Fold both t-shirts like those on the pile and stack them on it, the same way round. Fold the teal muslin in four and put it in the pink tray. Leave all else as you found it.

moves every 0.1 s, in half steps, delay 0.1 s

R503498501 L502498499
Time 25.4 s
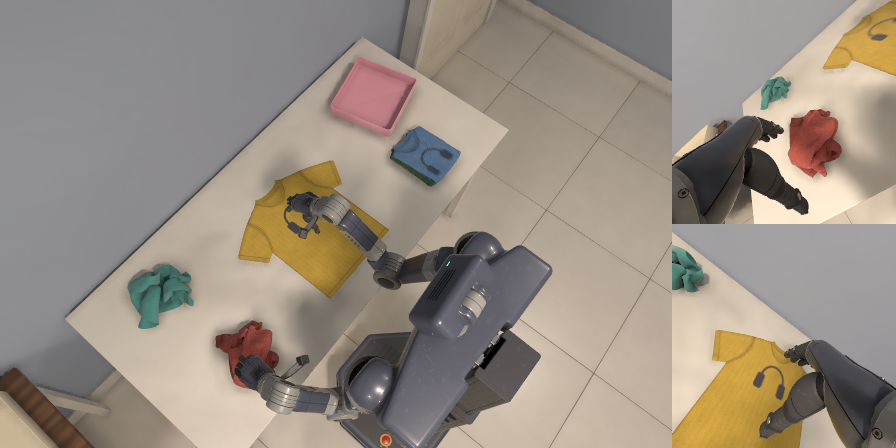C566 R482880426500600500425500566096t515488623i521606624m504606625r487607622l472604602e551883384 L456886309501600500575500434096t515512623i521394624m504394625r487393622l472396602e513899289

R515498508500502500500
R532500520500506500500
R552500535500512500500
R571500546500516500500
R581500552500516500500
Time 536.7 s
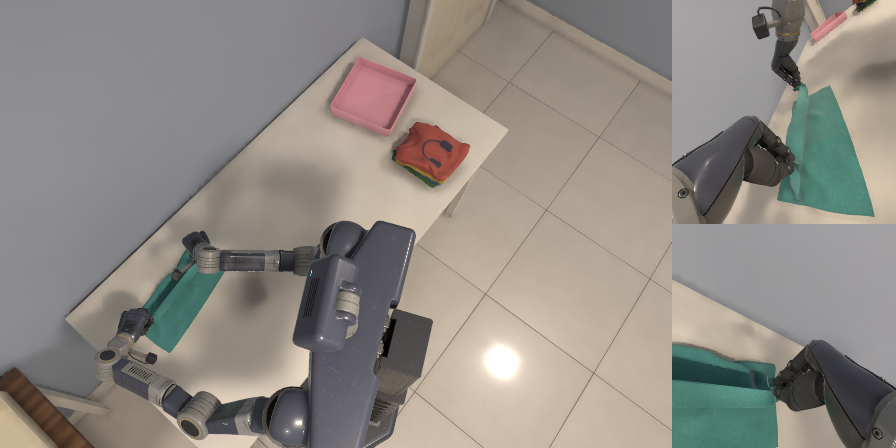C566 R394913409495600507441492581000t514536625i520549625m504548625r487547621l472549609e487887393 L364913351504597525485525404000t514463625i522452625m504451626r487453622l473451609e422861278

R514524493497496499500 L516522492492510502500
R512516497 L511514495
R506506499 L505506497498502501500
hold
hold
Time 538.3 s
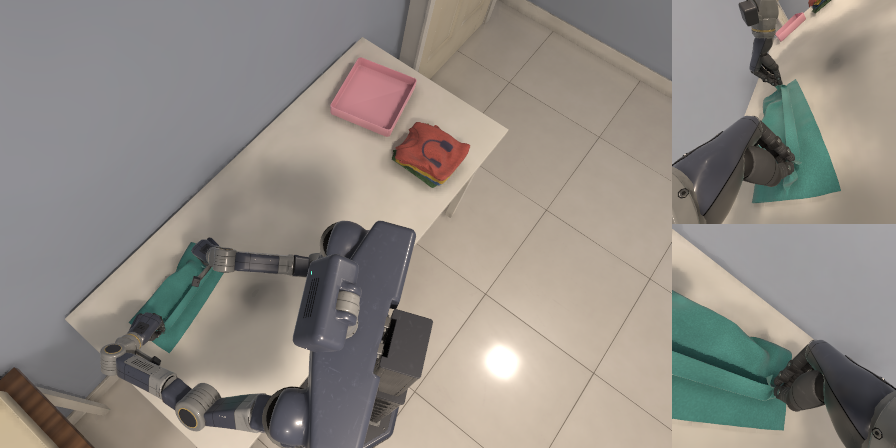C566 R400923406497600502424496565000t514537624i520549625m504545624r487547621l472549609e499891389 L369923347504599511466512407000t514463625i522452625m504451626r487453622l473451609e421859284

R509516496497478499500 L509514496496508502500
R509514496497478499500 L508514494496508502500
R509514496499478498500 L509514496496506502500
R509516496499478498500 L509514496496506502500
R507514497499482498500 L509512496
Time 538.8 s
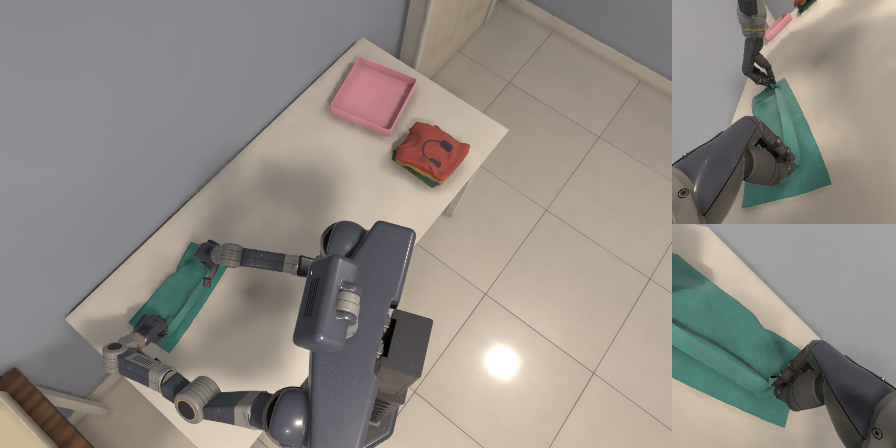C566 R402928405499600500412499548000t514537624i520549625m504545624r487547621l472549609e503892387 L371928346503600508460508409000t514463625i522452625m504451626r487453622l473451609e420857288

R504508498499488498500 L505506497498502501500
R502502499500494500500
R502500499500498500500
hold
hold
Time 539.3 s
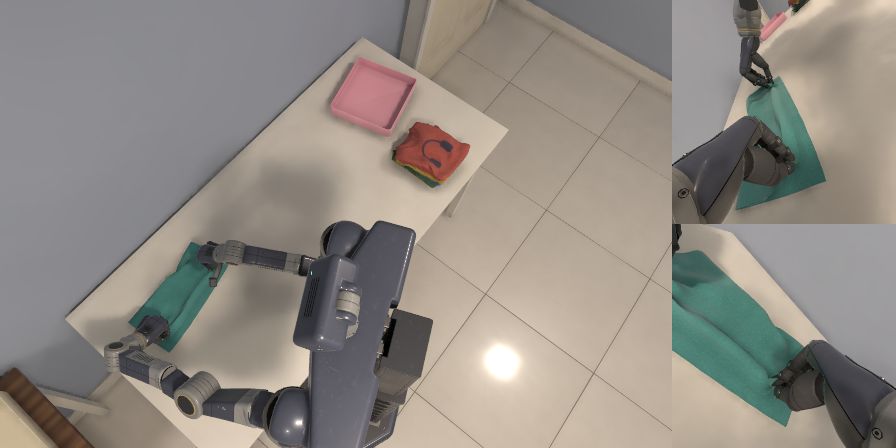C566 R403930404500600500408500538000t514537624i520549625m504545624r487547621l472549609e505893387 L371930346503600506457507410000t514463625i522452625m504451626r487453622l473451609e420855290

hold
hold
L505498497
hold
L505498497
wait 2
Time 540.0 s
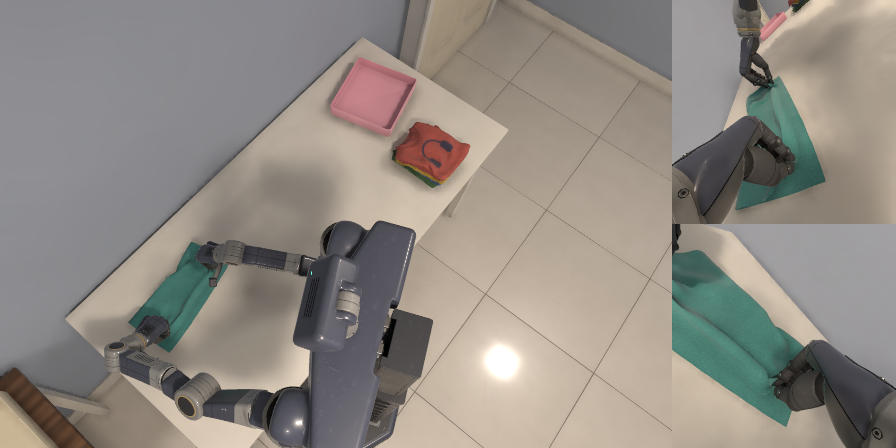C566 R403930404500600500408500539000t514537624i520549625m504545624r487547621l472549609e504893387 L371930346503600506457507410000t514463625i522452625m504451626r487453622l473451609e420856290

R504500503t502516495m500499500
R507500505t502510496i500496498m500503500r500504501l500504500
R511500508t501500499i501508501m500511501r500507500l499509500
R511500510t501494500i500513500m500515501r500515500l500514500
R512500512t501493500i500515501r500513501
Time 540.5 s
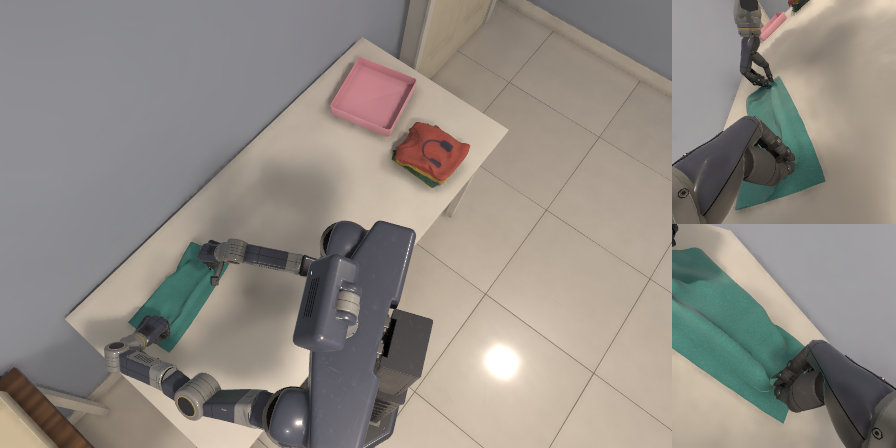C566 R404930406500600500408500539000t514537624i521551626m504552624r487552621l472555609e505893387 L371930346503600506457507410000t514463625i522452625m504451626r487453622l473451609e420856290

R512498512i500511499m500508501r501509500l500507500
R512498512i500505499l501504500
R512498512r500502500
R512498512m500501500
R512498512
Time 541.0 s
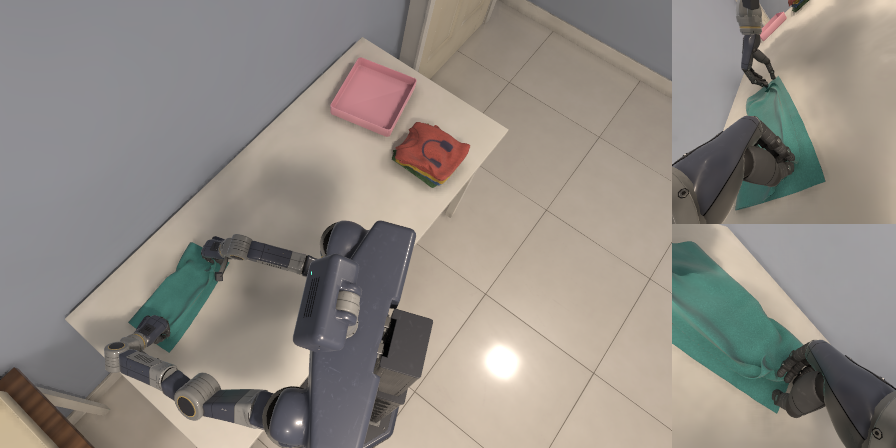C566 R407930409500600500408500539019t515530624i521564625m504563625r488564622l473566609e507893385 L371930346503600506457507410000t514463625i522452625m504451626r487453622l473451609e420856290

R512498512
R512498512
R509496509
R505496506
R504498503
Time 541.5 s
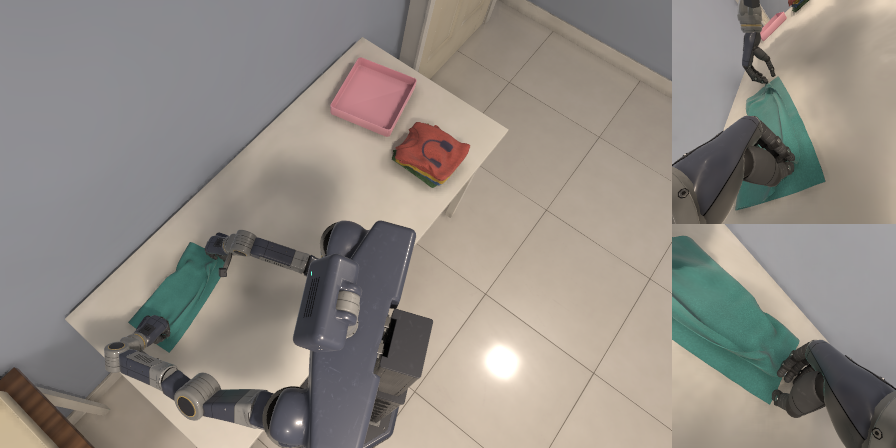C566 R410930412500600500408500539019t515530624i521564625m504563625r487564622l473566609e509893384 L371930346503600506457507410000t514463625i522452625m504451626r487453622l473451609e420856290

hold
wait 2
R503494501 L505496496t502487496i499506498m500502499r500499500l499498500
R505488502 L504496494t502497498i500493502m499493500r500490501l497491501
R506486504 L503498492t501508499i500484501m500487500r500485500l498481501
R504488503 L503498492t501512500i500481501m500484500r500485500l500483500
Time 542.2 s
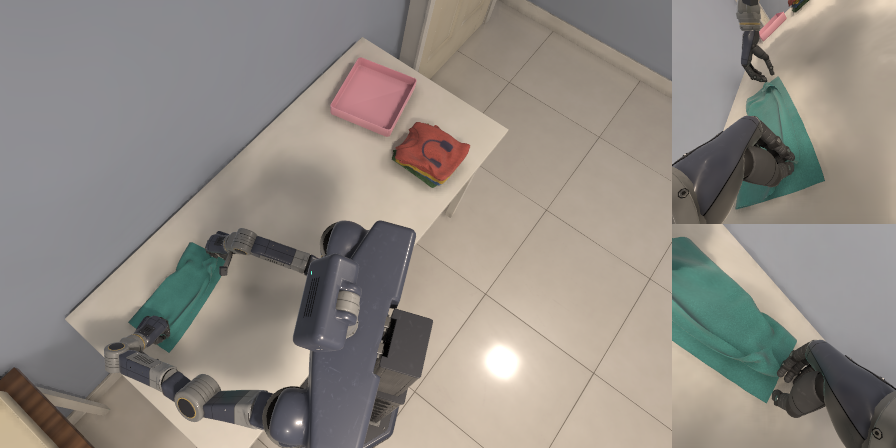C566 R411928413500600500408500539019t515530624i521564625m504563625r487564622l473566609e509893384 L371930345503600506457507410000t514463624i522449626m504448625r487447622l471446610e420856289

R504486503e497496512 L501498493t500513501i499485500m500488500r501491499
R504486503 L501498493t500506500i499492499m500492500r500492499l501494499
R504486505 L504496494t500502500l501496500
R505486502 L503496492r500496500
R505486502 L503496492m500499500
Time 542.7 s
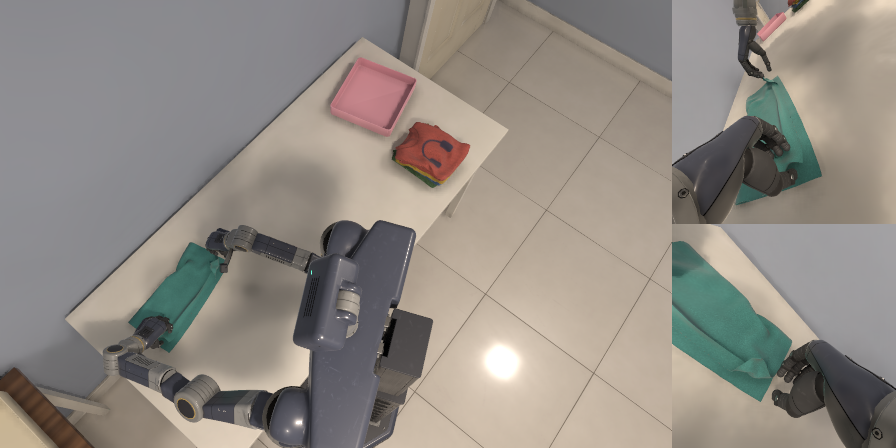C566 R411925414500600500408500539019t515530624i521564625m504563625r487564622l473566609e509893385 L371930344503600506458507410028t515475624i521432625m504432625r487432621l472429609e420856288

R505488502 L503496492
R503492501
hold
hold
hold
R503488496 L504490498
